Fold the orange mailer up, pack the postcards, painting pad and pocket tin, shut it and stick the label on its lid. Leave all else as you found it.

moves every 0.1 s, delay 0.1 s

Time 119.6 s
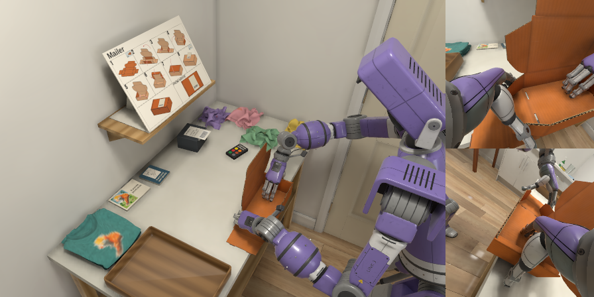C539 R558767505503600507448507415096t515487623i521606624m504606625r487607622e637706534 L531762458527584547587499451096t514530611i520390621m504394625r487395622e593736373

Rm498504500 L503501506497500501500i501503502
L504501507497500501500t501498501i501504502m500501501
L504500508497501501500t501498502i501506502m500502501r500501500
L505500509497501502500t501497502m500502501
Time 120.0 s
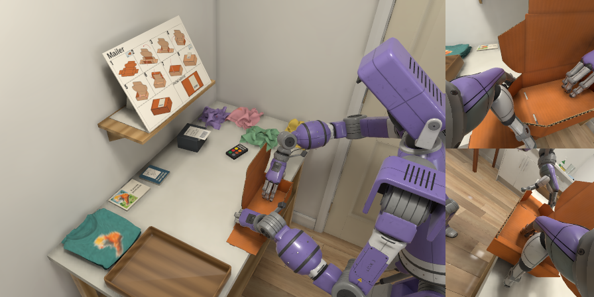C539 R558767505503600507448507415096t515487623i521606624m504606625r487607622e638706534 L531762460525586544587500451096t513529612i520390622m504394625r487395622e593736375

L504500508
L503501506
L502501504499501500500t502499501i503500501
Rm498504500
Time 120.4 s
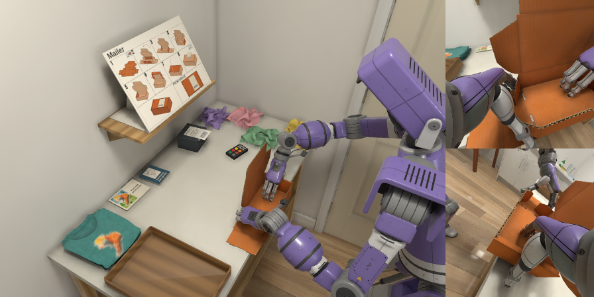C539 R558767505503600507448507415096t515487623i521606624m504606625r487607622e637706534 L532762461523588542587500451096t513528613i518394623m504396626r487396622e593737377

hold
L500501501501501499500t501498501i502502501r500501500
L498501498503501498500m500501500
L496502496504501497500
